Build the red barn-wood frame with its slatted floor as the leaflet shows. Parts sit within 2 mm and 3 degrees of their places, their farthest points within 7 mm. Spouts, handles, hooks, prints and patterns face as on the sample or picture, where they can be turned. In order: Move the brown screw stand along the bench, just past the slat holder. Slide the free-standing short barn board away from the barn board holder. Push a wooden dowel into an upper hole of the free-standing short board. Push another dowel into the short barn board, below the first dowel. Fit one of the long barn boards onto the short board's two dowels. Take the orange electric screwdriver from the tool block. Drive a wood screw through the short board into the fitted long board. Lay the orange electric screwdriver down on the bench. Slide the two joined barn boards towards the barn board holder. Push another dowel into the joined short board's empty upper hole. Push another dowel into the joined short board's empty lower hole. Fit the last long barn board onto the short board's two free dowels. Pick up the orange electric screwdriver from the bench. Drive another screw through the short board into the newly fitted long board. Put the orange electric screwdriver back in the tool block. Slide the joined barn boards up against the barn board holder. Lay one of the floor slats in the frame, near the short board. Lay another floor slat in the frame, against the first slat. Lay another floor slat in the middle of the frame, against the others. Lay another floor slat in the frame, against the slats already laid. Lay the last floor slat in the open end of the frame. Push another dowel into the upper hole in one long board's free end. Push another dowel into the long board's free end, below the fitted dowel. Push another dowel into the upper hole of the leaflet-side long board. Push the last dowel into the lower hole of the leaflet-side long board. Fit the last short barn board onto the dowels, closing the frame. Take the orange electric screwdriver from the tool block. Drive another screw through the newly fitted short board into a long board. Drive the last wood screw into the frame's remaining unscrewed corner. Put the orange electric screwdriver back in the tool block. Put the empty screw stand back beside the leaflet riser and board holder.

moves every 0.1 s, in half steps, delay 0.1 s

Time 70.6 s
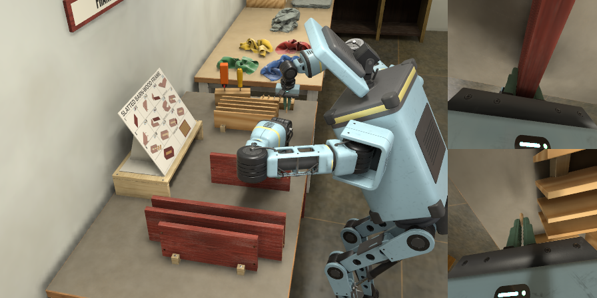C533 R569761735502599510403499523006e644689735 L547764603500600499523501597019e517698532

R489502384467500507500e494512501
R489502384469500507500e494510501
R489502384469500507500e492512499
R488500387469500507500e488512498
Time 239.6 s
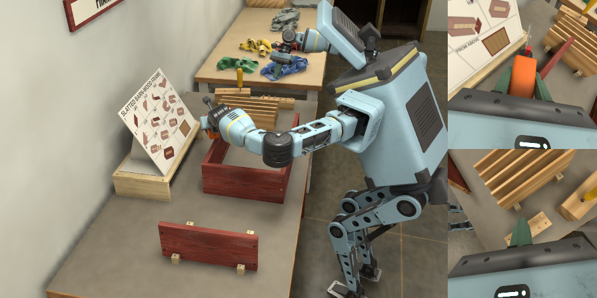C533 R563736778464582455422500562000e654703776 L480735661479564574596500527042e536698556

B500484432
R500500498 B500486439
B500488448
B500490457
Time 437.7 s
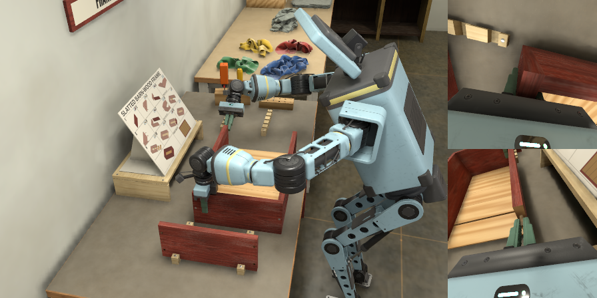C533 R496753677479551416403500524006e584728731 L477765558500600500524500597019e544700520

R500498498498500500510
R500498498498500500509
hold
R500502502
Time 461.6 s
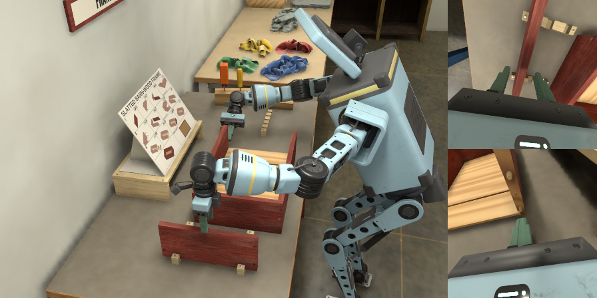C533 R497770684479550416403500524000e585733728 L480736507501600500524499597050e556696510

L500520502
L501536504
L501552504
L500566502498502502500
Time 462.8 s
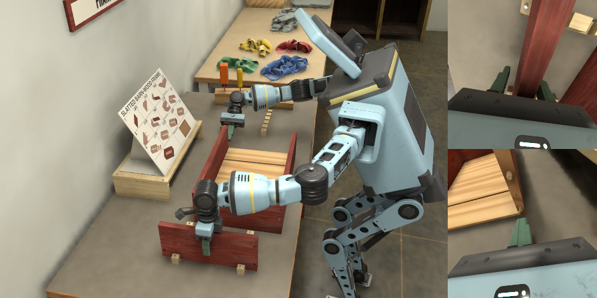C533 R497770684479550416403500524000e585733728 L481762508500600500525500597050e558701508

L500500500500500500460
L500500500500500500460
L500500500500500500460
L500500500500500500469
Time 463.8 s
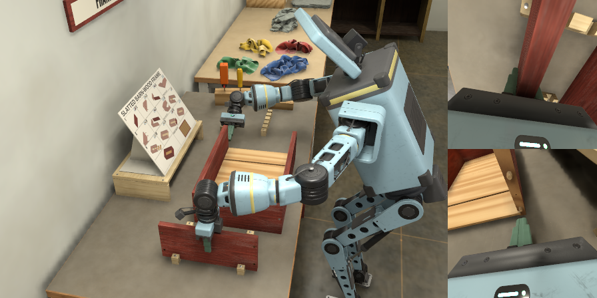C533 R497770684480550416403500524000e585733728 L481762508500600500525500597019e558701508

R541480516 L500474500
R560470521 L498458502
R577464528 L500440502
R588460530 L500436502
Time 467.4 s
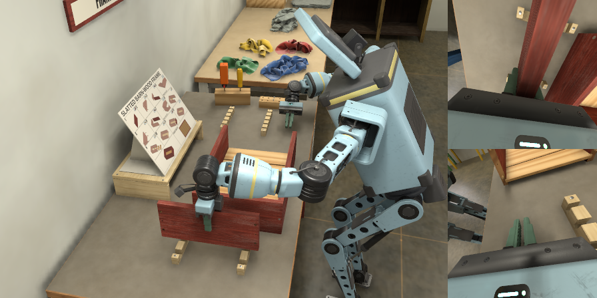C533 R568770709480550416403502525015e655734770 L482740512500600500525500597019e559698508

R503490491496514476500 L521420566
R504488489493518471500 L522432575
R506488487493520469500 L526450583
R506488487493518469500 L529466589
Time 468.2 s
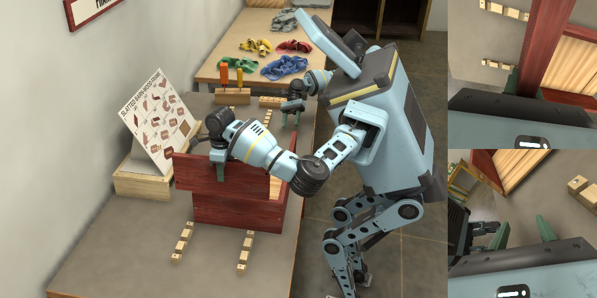C533 R570766703480552417421542545055e655731771 L493719547499600500524500597019e556694510

R506488487493518469500e497486507 L533496606e471486523
R504488487493518471500 L533498606e466486530
R504486487493520471500 L534496608
R506490487493520469500 L534498608
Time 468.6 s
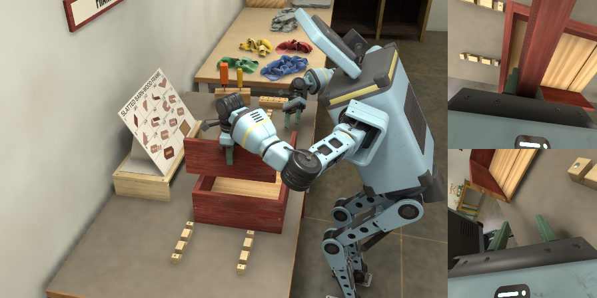C533 R571763700480552417441561553055e654728772 L501719569499600500524501597019e550692515

R506488487495518468500 L534496608
R504488485495518468500 L534496608
R504488485493520469500 L534496608e455480560
R504488485493520469500 L533498606502500498500e456480566
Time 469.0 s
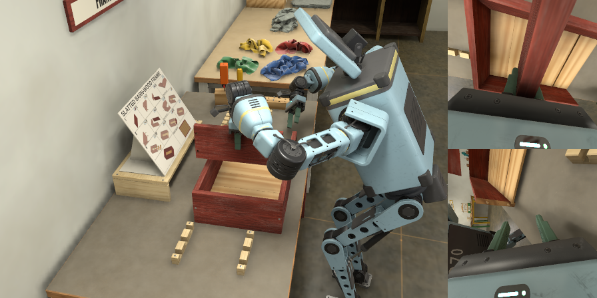C533 R572761697480553418465575557055e654727773 L509719593499600499524501597019e540689526

R506488487493520469500 L533496606e457478574
R506486487493520471500 L534496608e460478577
R506488487493520469500 L533496606e463482583
R504488487495520468500 L533496606e468482588
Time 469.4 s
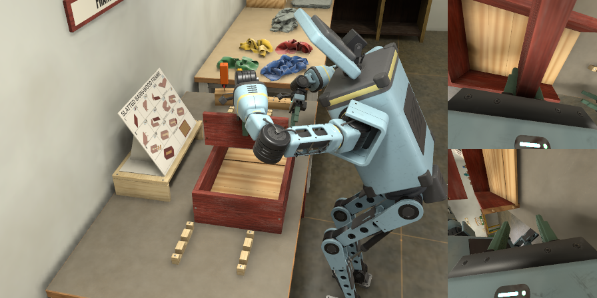C533 R573758694480553418493583555055e653725773 L517720616500600500524500597019e531684542

R504490485495520470500 L535496604e474482589
R504488485493520471500 L535494606e479482597
R506488487493520469500 L533498602e485486596
R504488487493520469500 L532504600e491490595
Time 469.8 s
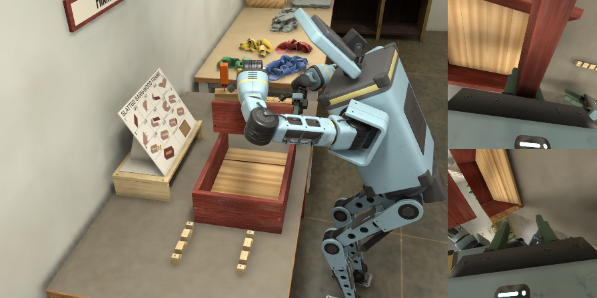C533 R573756691480554418521584550055e652724774 L524720639500600500524500597019e525681563

R504488487493520471500 L530514594e497494592
R506488485493520471500 L528528587
R506486487495520470500 L525542577
R504486485495520468500 L521558567
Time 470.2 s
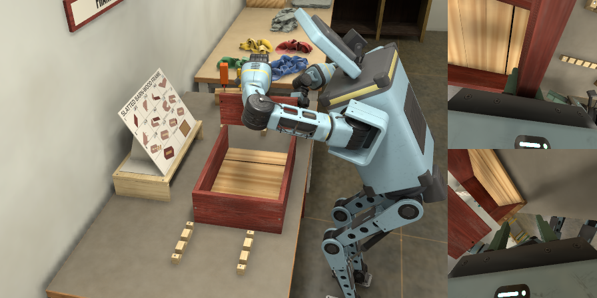C533 R574753688480554419547578541055e651722774 L531723660500600500524500597019e524680583

R504488485493520469500 L516572560
R504488485493520471500 L515584552
R506488485493522471500 L513588544
R506488485493522469500 L512588535
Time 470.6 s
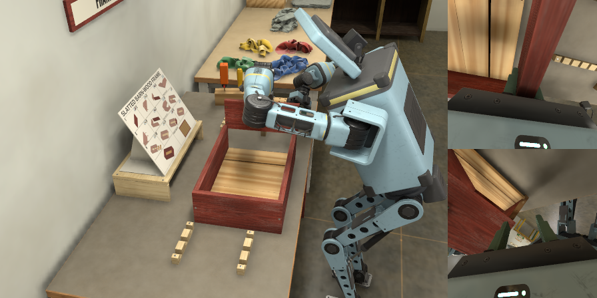C533 R575750685480555419570566528055e649721774 L536739674500600500524500597019e524687597

R504488487493520469500 L507576515
R504488485495520470500e488484504 L499562494
R506488485495520470500e488486502 L493548479
R506488485493522471500 L494536473
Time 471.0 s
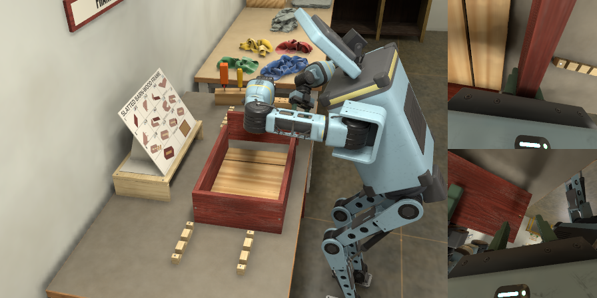C533 R576748682480556419586549513055e647719775 L538757678500600500524500597019e525697601

R504488487493522471500 L497526480
R504488487493520469500 L498520488
R506488487493520469500 L499514496
R506488485495520470500 L498506500
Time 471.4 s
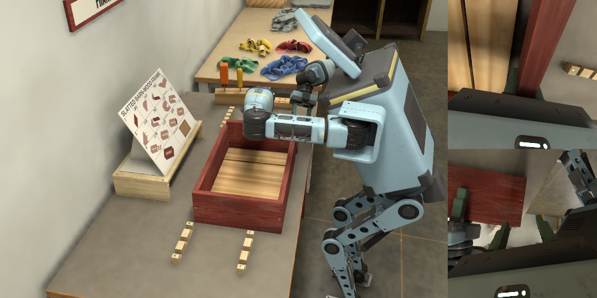C533 R577745679480556420596527496055e645718775 L537764674500600500524500597019e523701597

R504488485496520472500 L500504500
R502490489494518477500
R501494494495514481500
R501496496498508486500
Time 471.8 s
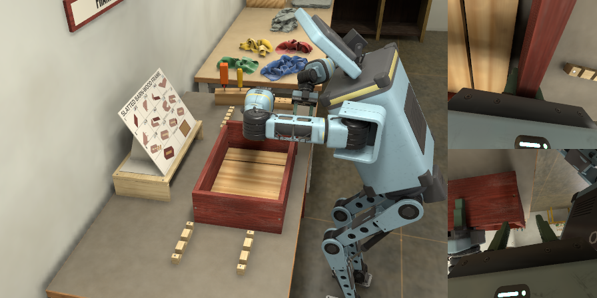C533 R578743676480557420598507480055e642716775 L537764674499600500524500597019e524701597

R501498496499504494500
R500498498500502498500
hold
hold
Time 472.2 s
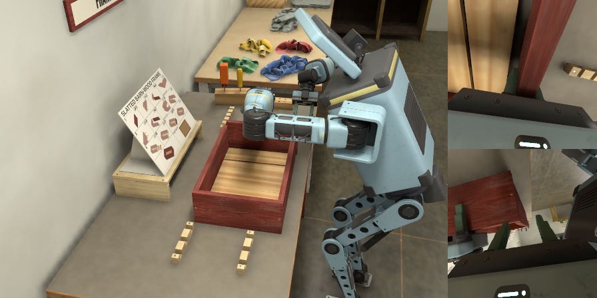C533 R578742675480557420597500476055e642716775 L537764674499600500524500597019e524701597

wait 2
L500500500
L498498500
L494494499500498498500
L489494496
L485494494
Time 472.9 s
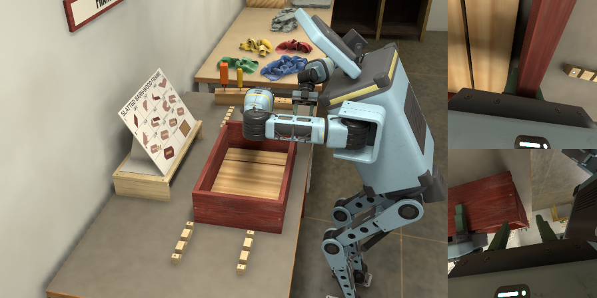C533 R578742675480557420597500476055e642716775 L536764673500600500523500597019e523701597

L483496495e499492494
L481496495e499492494
L483498495e499496492
L487498494
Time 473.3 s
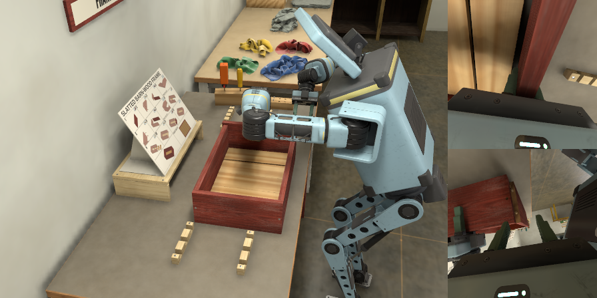C533 R578742675480557420597500476055e642716775 L532764672500600500523500597019e523700596

L493500495
hold
L502500498
hold
L499500494
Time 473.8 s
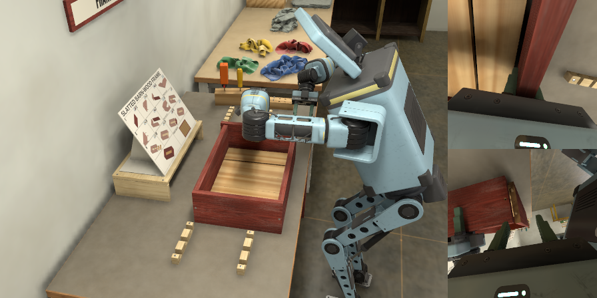C533 R578742675480557420597500476055e642716775 L531764672499600500523500597019e523700594

L498500490
L498500490
L498500490
L499500492
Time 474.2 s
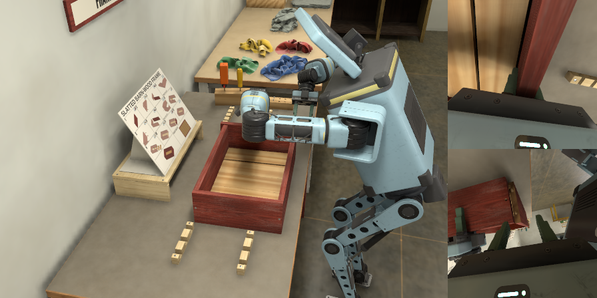C533 R578742675480557420597500476055e642716775 L530764671499600501524499597019e523700593

L499500492
hold
hold
hold
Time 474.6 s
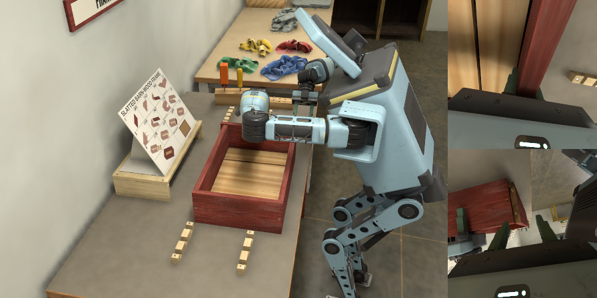C533 R578742675480557420597500476055e642716775 L530764670499600500526500597019e523700593

L500500498
hold
L500498502
L501498506500494500500
L502498510
L502498512500496498500
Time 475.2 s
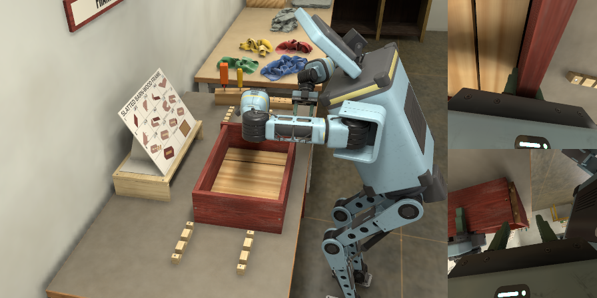C533 R578742675481557420597500476055e642716775 L530764671499600500523500597019e523700593

L504496510
L505494505
L510494500
L518494497
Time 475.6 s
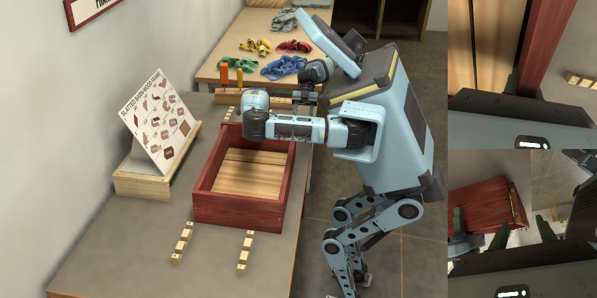C533 R578742675481557420597500476055e642716775 L531764672500600500522500598019e523700595

L519496493
L515498493500498500500
L510500496
L504500497
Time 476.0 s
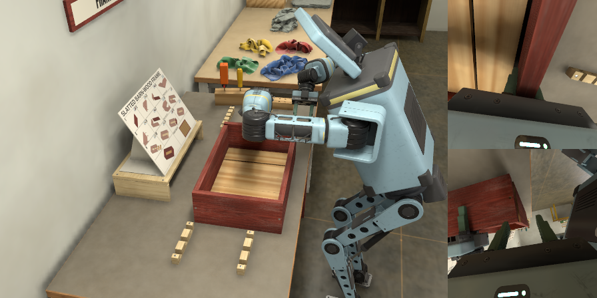C533 R578742675480557420597500476055e642716775 L535764671499600500521500598019e523700594

hold
L501500496
L501500494
L498500490
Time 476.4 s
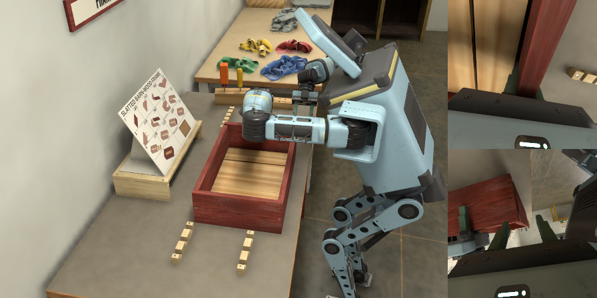C533 R578742675480557420597500476055e642716775 L535764670499600500522500598019e523700594

L498500490
L498500490
L499500492
hold
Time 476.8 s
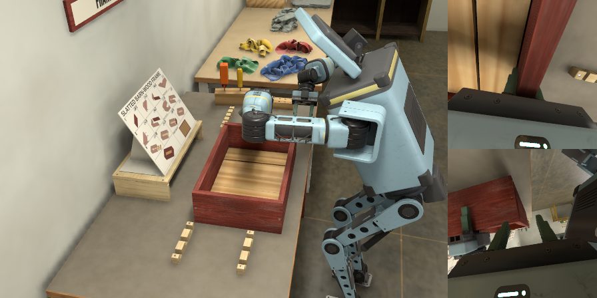C533 R578742675480557420597500476055e642716775 L534764669499600501523500597019e523700593

hold
hold
L499504496500496500531
hold
hold
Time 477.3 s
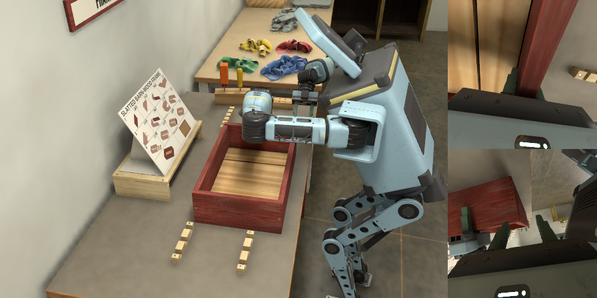C533 R578742675480557420597500476055e642716775 L534765669499600501523500597029e522700592

hold
hold
hold
L500492500
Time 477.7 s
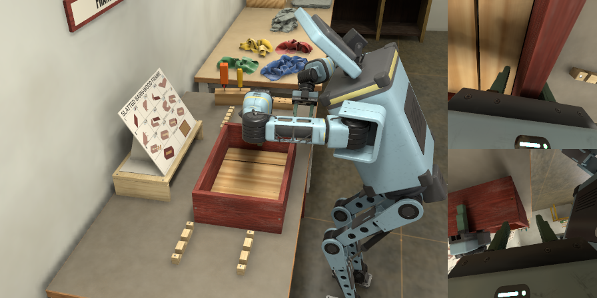C533 R578742675480557420597500476055e642716775 L534765668499600501522500598050e522700592

L500480500
L500458500
L500432500
R500504498 L501414494
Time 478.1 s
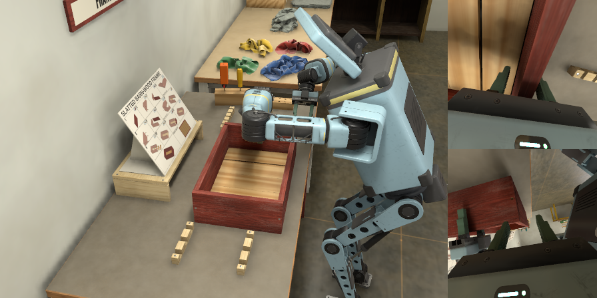C533 R578742675480557420597500476055e642716775 L534760668499600501522500598050e522698591

R495512497 L501408482
R489524494500500500460 L499422458e500452460
R482538489500500500460e481516495 L498442427
R475552486500500500460 L498462403
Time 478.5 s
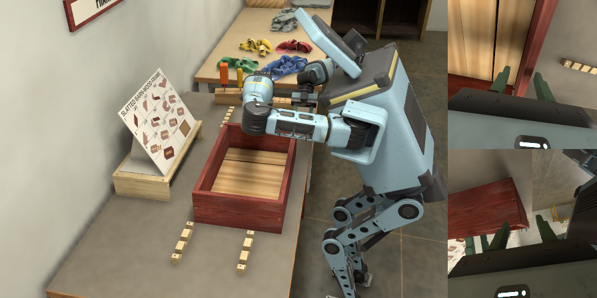C533 R577745674481557420597500476049e640718774 L534742664499600501522500598050e522688586

R471564482500500500465 L499480393
R471568482 L498498391
R473560484 L496500391
R480544487 L498500389498502498500
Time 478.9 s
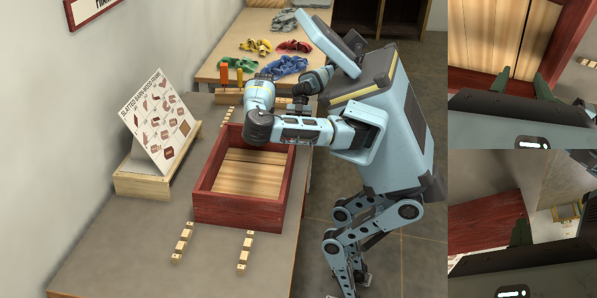C533 R571758671481557420597500476000e634724771 L534736641499600501521499598050e524686564

R487528492 L500502389
R493516497 L498502389
L498502389e557514391
L498500389e568512394
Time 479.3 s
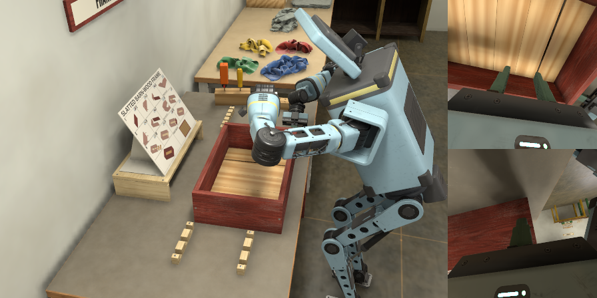C533 R567765669481557420597500476000e631729769 L533737617500600500522500597050e531690539

L498500389e575518403
L498504391e583520410
L498506389
L498506387
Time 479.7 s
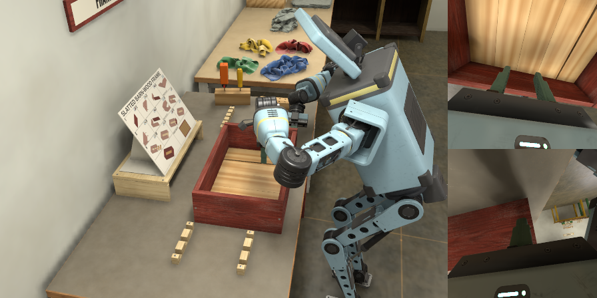C533 R568765669481557420597500476000e631729769 L532737592500600500522500597050e548693517

L498506389498502500500
L498508389
L500510391
L499508395
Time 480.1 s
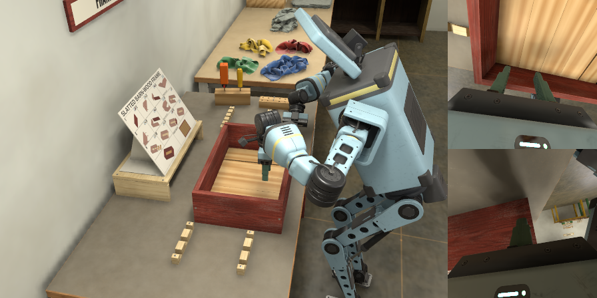C533 R567765669481557420597500476000e631729769 L532738568500600500523500597050e570699502

Re500500500 L499506407e575520478
L498506427e555518487
L499504454e533510493
L500502476
